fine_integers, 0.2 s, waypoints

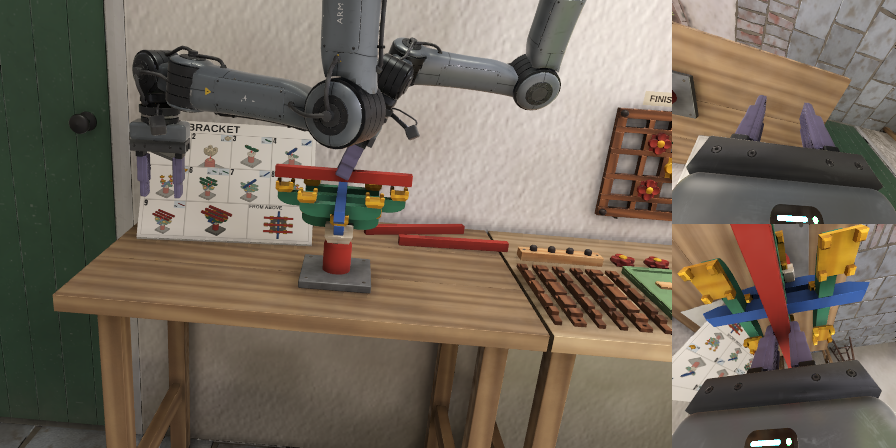R 285 51 237, 21 30 -93, -82 58 0, 19. L 348 406 212, 0 0 -100, 50 87 0, 49. Base. Camera -670 707 508, 79 -53 -32, -54 -84 7
28523,5128,23650,-12869,24787,2469,1914,34757,40628,21160,8048,30341,60,4854,0,0,0

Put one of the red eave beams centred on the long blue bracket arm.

28536,5246,23495,-12757,24837,2446,0,34755,40635,21164,8048,30343,60,4854,3,7,1
